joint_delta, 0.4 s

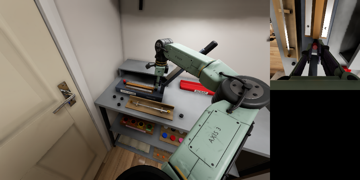R joints 45 111 -88 83 -69 94 -49, 787 -11 109, 0 0 -100, 100 -3 0, 16. Torso joints 617. Base. Head 13 40. Camera 239 18 506, 75 17 -64, 22 -98 0

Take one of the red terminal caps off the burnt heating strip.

R500502502499501501499493 B500500500
